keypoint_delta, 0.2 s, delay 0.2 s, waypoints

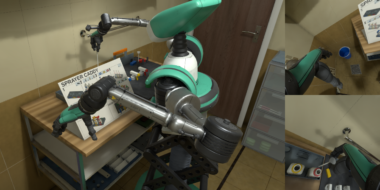R -260 522 1386, 1 100 4, -63 -3 78, 13, tips 15 34 123, 23 61 124, 5 63 124, -10 43 56, -22 42 51. L -191 515 595, 1 100 0, 96 -1 -27, 96, tips 15 12 123, 21 -106 124, 4 -106 125, -12 -107 122, -28 -104 102. Base. Camera 797, 2 52 86, 100 -4 0

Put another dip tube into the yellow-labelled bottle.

R460495422492499506508501486t501509497i500496499m500494498r500500499l501499501 L501499499499501501499500500 B501500500
